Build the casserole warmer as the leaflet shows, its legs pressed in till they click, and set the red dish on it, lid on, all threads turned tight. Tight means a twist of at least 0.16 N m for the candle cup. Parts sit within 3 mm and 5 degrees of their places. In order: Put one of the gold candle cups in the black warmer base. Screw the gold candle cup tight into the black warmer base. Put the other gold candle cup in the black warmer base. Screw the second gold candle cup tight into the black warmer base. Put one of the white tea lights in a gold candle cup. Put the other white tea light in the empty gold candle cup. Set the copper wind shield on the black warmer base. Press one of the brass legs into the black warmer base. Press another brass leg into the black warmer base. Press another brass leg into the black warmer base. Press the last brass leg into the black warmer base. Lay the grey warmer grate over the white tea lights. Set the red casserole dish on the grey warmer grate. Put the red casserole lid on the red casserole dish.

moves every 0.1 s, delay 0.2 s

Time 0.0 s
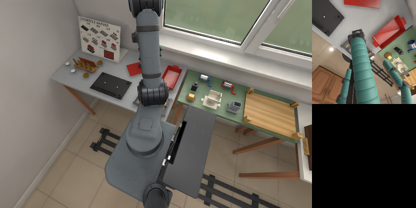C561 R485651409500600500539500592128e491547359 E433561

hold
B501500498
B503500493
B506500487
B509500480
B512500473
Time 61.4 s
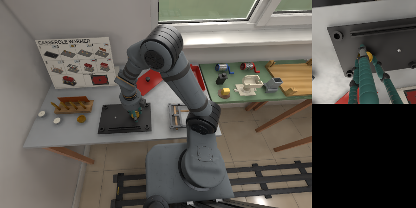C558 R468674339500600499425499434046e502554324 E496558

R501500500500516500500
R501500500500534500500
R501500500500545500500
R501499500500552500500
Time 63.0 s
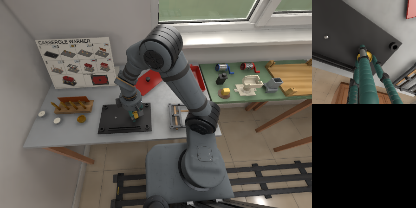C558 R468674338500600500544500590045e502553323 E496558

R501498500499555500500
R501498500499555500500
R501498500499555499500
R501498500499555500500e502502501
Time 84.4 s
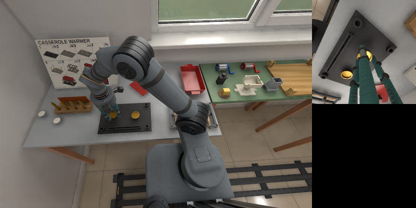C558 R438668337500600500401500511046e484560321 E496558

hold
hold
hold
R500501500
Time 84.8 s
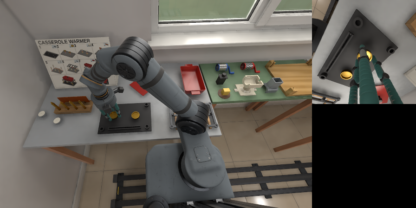C558 R438669337500600500401500511046e484560321 E496558

R501505501
R501507501
R500507500
R499505500500502500500
R500503500500507500500
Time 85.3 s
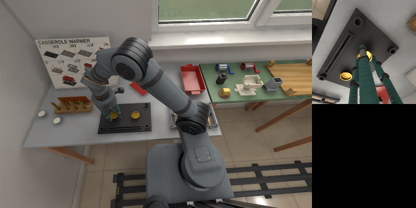C558 R439671337500600500401500511046e483561322 E496558

R500502500500516500500
R500502500500527500500
R500502500500537500500
R501502500500545500500
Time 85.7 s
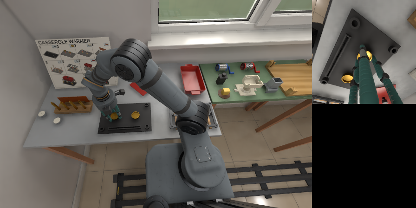C558 R438673337500600500404500528046e482562322 E496558

R501502500500549500500
R501502500500550500500
R500502500500550500500
R500502500500551500500
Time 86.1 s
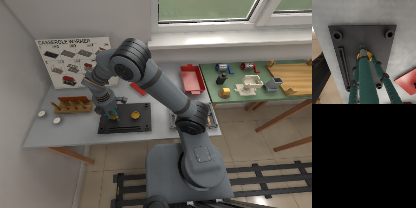C558 R438673337500600500436500577046e482561322 E496558

R500502500500551500500
R500502500500551500500
R501502500500551500500
R501502500500550500500
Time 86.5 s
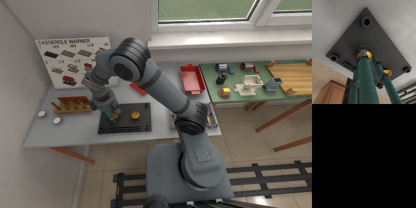C558 R438673337500600500507500600046e481561322 E496558

R501502500500551500500
R500502500500551500500
R500502500500551500500
R500502500500550500500
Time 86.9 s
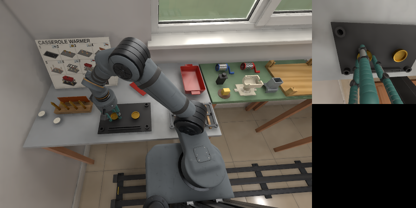C558 R438673337500600500581500559046e481561322 E496558

R500502500500550500500
R501502500500551500500
R501502500499543500500
R500502500499529500500
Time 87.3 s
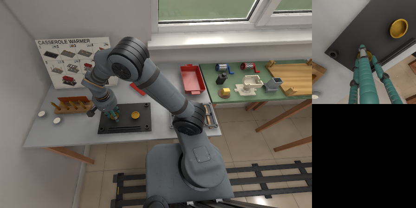C558 R438673337500600501599500487046e480560322 E496558

R500502500500520500500
R500502500500518500500
R500502500499517500500
R501502500500517500500
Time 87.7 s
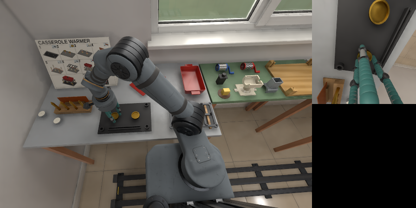C558 R438673337500600501586500450046e480560321 E496558

R501502500500524500500
R500502500499538500500
R500502500500548500500
R500502500500550500500
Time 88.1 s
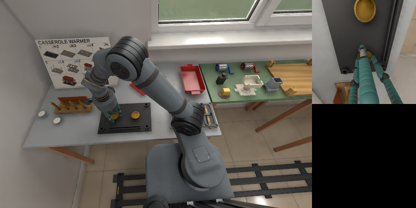C558 R438673337500600500562500421046e480560321 E496558

R500502500500548500500
R501502500500543500500
R501502500500531500500
R500502500500514500500
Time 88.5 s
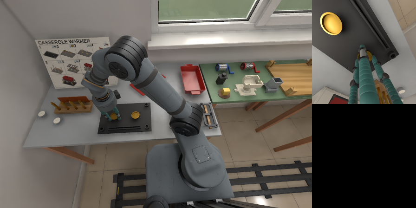C558 R438673337500600500494500400046e479559321 E496558

hold
hold
R500500500
hold
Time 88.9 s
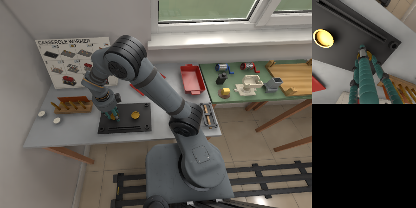C558 R438673337500600500474500403046e479559321 E496558

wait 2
R500501500500501500510
R500502500499498501500
R500501500499484501500
R501498500500468500500
R500497500501456500500
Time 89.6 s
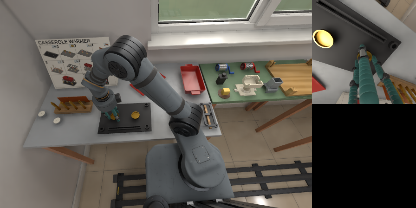C558 R438673337500600500479500402054e479559322 E496558

R500498500500449500500
R500499501500445500500
R500500501500444500500
R500500500500444500500
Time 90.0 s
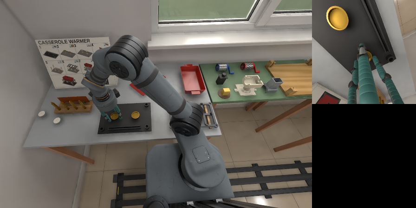C558 R438672337500600500546500411056e480559322 E496558

R500500499500445500500
R500500500500445501500
R500500500500445501500
R500500500500446500500
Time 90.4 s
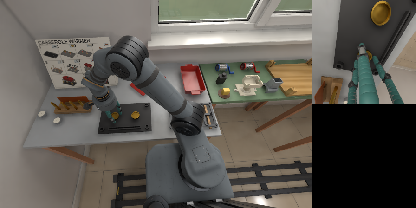C558 R438672337500600500597500477056e481559321 E496558

R500500500500445500500
R500500500500445500500
R500500500500445500500
R500500500500444500500
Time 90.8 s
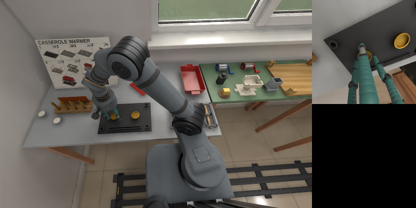C558 R439672337499600500582500557056e481560322 E496558

R500500500500445500500
R500500500500445500500
R500500500500445500500
R500500500500445500500
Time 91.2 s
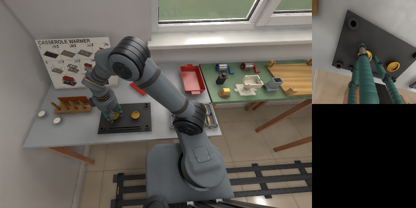C558 R438672337499600500522500598056e481560322 E496558

R500500500500445500500
R500501500500445500500
R500501500500445500500
R500500500500445500500
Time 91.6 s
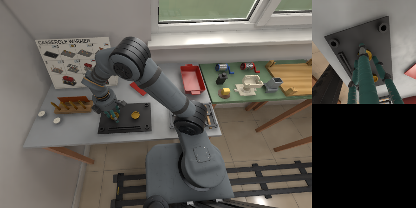C558 R438672337500600500442500581056e482560322 E496558

R500500500500445500500
R500501500500445501500
R500502500500446501500
R500502500501451500500
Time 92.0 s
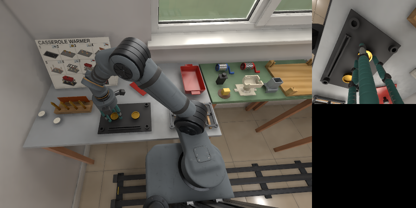C558 R438672337500600499401500510056e481561322 E496558

R500502500501458500482
R500501500500474500500
R500500500500489500500
R500500500500497500500
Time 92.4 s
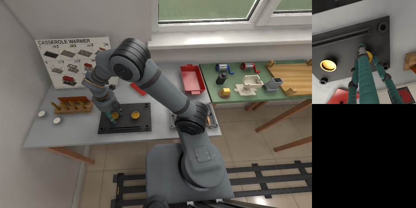C558 R439673337500600500423500436054e482561322 E496558

hold
hold
hold
hold
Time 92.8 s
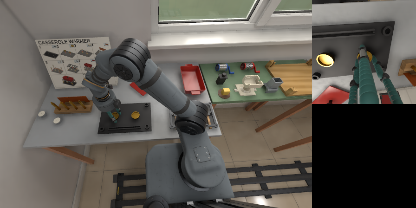C558 R438673337500600500427500432046e482561322 E496558

R500500500500516500500
R500499500500534500500
R500499500500545500500
R500499500500551500500
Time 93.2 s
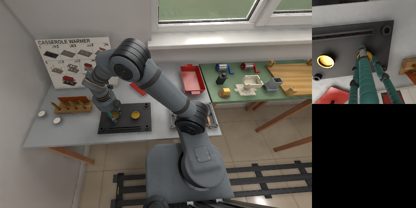C558 R438673337500600500416500446045e481561322 E496558

R500498500499554500500
R500498500499555500500
R500498500500555500500
R500498500499555500500e502503502
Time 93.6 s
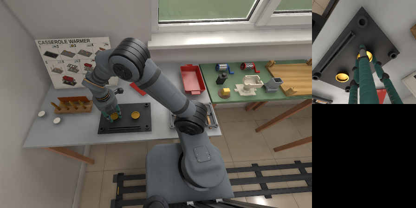C558 R438673337500600500401500510045e481561322 E496558

R500498500499555500500
R500498500500555500500
R500498500500555500500
R500498500499555500500
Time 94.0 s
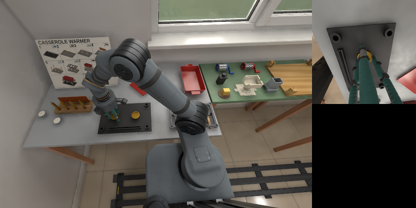C558 R438673337500600500441500581045e481562322 E496558

R500498500500555500500
R500498500500555500500
R500498500500555500500
R500498500500554500500
